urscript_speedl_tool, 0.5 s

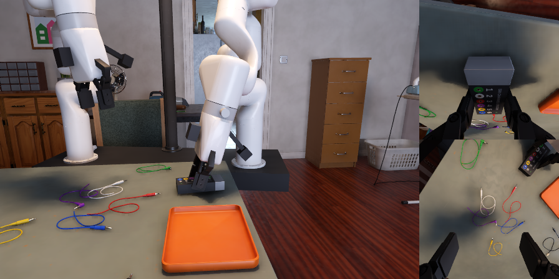R -251 64 612, 11 99 3, 72 -6 -69, 89. L -28 240 615, -31 95 -6, 21 0 -98, 44. Camera 1074, 0 24 97, 100 1 0

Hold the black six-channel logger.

speedl(in_tool([0.000, 0.000, 0.000, 0.00, 0.00, 0.00]), a=5) # right
rq_move(0) # right
speedl(in_tool([0.002, -0.001, 0.005, 0.00, 0.00, 0.00]), a=5) # left
rq_move(156) # left
